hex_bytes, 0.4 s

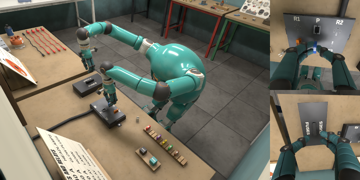R -266 690 996, 5 100 -6, 70 -8 -71, 27, tips 0 -23 146, 12 22 147, -12 22 147. L -101 760 763, 5 100 -6, -68 8 73, 2, tips 0 10 145, 12 -9 146, -12 -9 146. Base. Camera 1641, 4 65 76, 100 -6 0

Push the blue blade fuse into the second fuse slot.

800800800800800800C878008008008008008008008008007FD80A861800800800FFF800800800800800800800800800800800800
